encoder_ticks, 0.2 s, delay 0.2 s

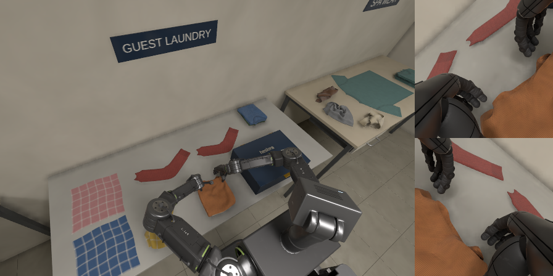R joints 72 36 -98 101 46 -57 74, 521 -71 47, -16 12 -98, 98 14 -14, 61, tips 12 3 105, 17 75 105, 3 76 105, -10 76 103, -23 78 91. L joints 91 29 -122 96 56 -38 77, 530 59 48, -17 -10 -98, -95 27 14, 60, tips 12 -3 105, 18 -76 105, 3 -76 105, -10 -77 102, -23 -78 91. Torso joints 741. Base. Camera 86 314 1116, 54 -34 -77, -49 -87 5
2873,2456,933,3193,2573,1405,2892,61,12,3,105,17,75,105,3,76,105,-10,76,103,-23,78,91,3080,2372,658,3146,2681,1613,2927,60,12,-3,105,18,-76,105,3,-76,105,-10,-77,102,-23,-78,91,741,0,0,2048

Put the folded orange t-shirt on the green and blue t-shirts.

2839,2443,927,3160,2542,1432,2895,60,12,2,104,17,76,105,3,77,105,-10,76,103,-23,78,91,3036,2362,660,3111,2643,1629,2938,60,12,-3,105,18,-76,105,4,-76,105,-11,-77,102,-23,-78,91,741,0,0,2048
